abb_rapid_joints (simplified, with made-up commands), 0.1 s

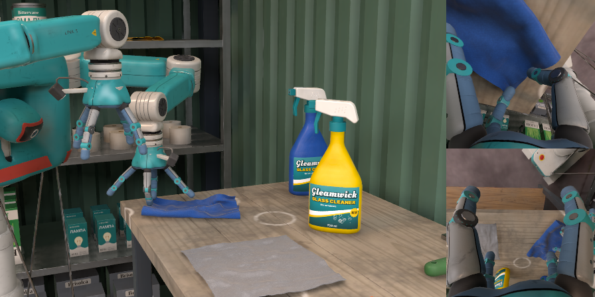R joints 94 38 -67 100 100 -97 -8, 413 -69 1075, 0 0 -100, 0 100 0, 126, tips 0 -73 123, 72 0 123, 0 72 123, -72 0 123. L joints 77 48 -80 117 -98 81 15, 373 144 908, -1 0 -100, 34 -94 0, 28, tips 0 21 123, 94 0 111, 0 -21 123, -96 0 108. Torso joints 462. Camera 996 -903 1278, -38 90 -21, 92 39 -1
T_ROB_R: MoveAbsJ [94.2,38.0,-66.6,99.8,100.2,-96.5,-7.8], v10, fine, tool0;
T_ROB_R: g_MoveTo 126.1;
T_ROB_R: Set_thumb [0.0,-72.5,123.2];
T_ROB_R: Set_index [72.4,0.0,123.3];
T_ROB_R: Set_middle [0.0,72.4,123.3];
T_ROB_R: Set_ring [-72.4,0.0,123.3];
T_ROB_L: MoveAbsJ [77.3,48.0,-80.3,117.3,-97.7,80.6,14.9], v10, fine, tool0;
T_ROB_L: g_MoveTo 28.4;
T_ROB_L: Set_thumb [0.0,21.0,123.0];
T_ROB_L: Set_index [93.7,0.0,110.8];
T_ROB_L: Set_middle [0.0,-20.8,123.0];
T_ROB_L: Set_ring [-96.0,0.0,108.5];
Set_torso [461.7];

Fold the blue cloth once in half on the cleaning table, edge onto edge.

T_ROB_R: MoveAbsJ [94.2,38.0,-66.6,99.9,100.2,-96.5,-7.8], v10, fine, tool0;
T_ROB_L: MoveAbsJ [76.4,49.2,-80.7,118.2,-98.5,80.2,14.4], v80, fine, tool0;
T_ROB_L: Set_thumb [0.0,20.9,123.0];
T_ROB_L: Set_index [96.9,0.0,107.7];
T_ROB_L: Set_middle [0.0,-20.8,123.2];
T_ROB_L: Set_ring [-96.0,0.0,108.6];
